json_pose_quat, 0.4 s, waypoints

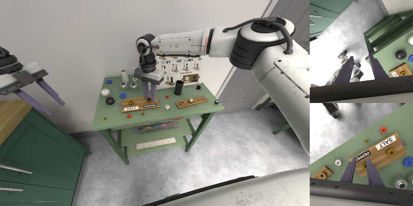R 551 -74 86, 0 0 -100, 66 75 0, 32. L 518 337 142, -9 -15 -98, 86 -52 0, 48. Base. Camera 148 -16 469, 68 -14 -72, -21 -98 0
{"right": {"position": [0.551, -0.074, 0.086], "rotation": [0.003, 0.350, 0.937, -0.001], "gripper": 0.032}, "left": {"position": [0.518, 0.337, 0.142], "rotation": [0.042, 0.868, 0.489, -0.077], "gripper": 0.048}, "base": [0.000, 0.000, 0.000]}

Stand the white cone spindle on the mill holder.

{"right": {"position": [0.519, -0.101, 0.086], "rotation": [0.000, 0.351, 0.936, -0.001]}, "left": {"rotation": [0.041, 0.868, 0.489, -0.076]}}
